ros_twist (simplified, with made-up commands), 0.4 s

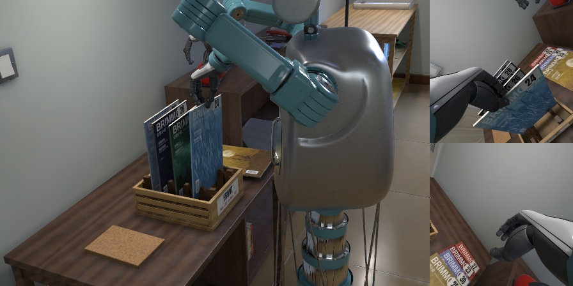R 441 -377 392, 17 0 -99, 99 0 17, 30, tips 15 24 125, 21 69 126, 4 69 126. L 355 -59 349, 4 3 -100, -93 36 -3, 0, tips 15 -40 124, 22 -56 124, 4 -55 125. Base. Camera 61 1285 842, 18 -89 -41, -98 -17 -6

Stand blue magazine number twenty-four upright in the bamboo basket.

right_twist: {linear: {x: 0.000, y: 0.000, z: 0.000}, angular: {x: 0.00, y: 0.00, z: 0.00}}
right_gripper: {position: 0.030}
right_thumb: {thumb_x: 0.000, thumb_y: 0.000, thumb_z: 0.000}
right_index: {index_x: 0.000, index_y: 0.000, index_z: 0.000}
right_middle: {middle_x: 0.000, middle_y: 0.000, middle_z: 0.000}
left_twist: {linear: {x: 0.001, y: 0.026, z: -0.062}, angular: {x: -0.14, y: -0.03, z: 0.09}}
left_gripper: {position: 0.000}
left_thumb: {thumb_x: -0.001, thumb_y: 0.007, thumb_z: 0.001}
left_index: {index_x: 0.000, index_y: -0.006, index_z: 0.003}
left_middle: {middle_x: 0.000, middle_y: 0.000, middle_z: 0.000}
cmd_vel: {linear: {x: 0.000, y: 0.000}, angular: {z: 0.000}}
